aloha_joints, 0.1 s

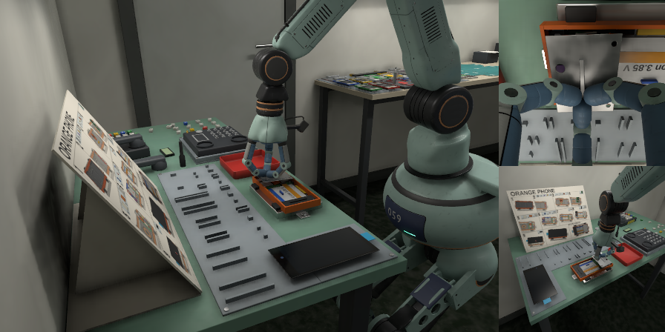R joints 8 7 115 4 41 -71, 414 -57 37, 8 0 -100, 50 87 4, 2, tips 0 -9 133, 9 6 133, -6 4 132. Torso joints 119. Base. Camera 739 673 394, -34 -86 -38, -92 38 -4
[0.145, 0.120, 2.013, 0.066, 0.717, -1.234, 0.02, 0.000, -0.009, 0.133, 0.009, 0.006, 0.133, -0.006, 0.004, 0.132, 0.119, 0.000, 0.000, 0.000]

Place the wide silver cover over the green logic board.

[0.145, 0.125, 2.010, 0.059, 0.723, -1.208, 0.00, 0.000, -0.006, 0.131, 0.005, 0.002, 0.130, -0.005, 0.003, 0.131, 0.119, 0.000, 0.000, 0.000]
